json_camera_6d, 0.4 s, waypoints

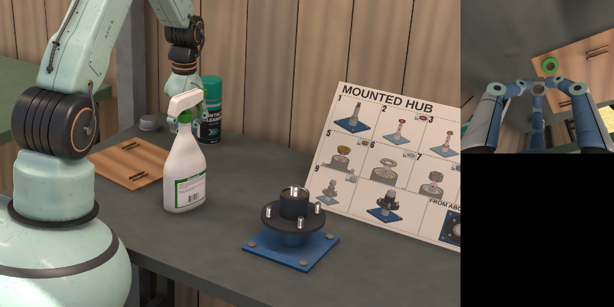R -114 -62 1893, -3 90 43, -100 -4 3, 24, tips 0 -18 146, 19 11 146, -18 11 146. Base. Camera 856, 2 -90 -43
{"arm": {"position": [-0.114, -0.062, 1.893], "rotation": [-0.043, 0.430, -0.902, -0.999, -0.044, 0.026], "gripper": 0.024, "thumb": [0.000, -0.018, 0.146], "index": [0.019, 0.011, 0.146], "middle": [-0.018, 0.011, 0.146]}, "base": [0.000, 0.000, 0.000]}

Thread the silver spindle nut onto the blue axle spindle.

{"arm": {"position": [-0.043, -0.047, 1.822], "rotation": [-0.043, 0.426, -0.904, -0.999, -0.041, 0.028], "gripper": 0.009, "thumb": [0.000, -0.002, 0.139], "index": [-0.001, -0.001, 0.135], "middle": [0.002, -0.001, 0.135]}, "base": [0.000, 0.000, 0.000]}
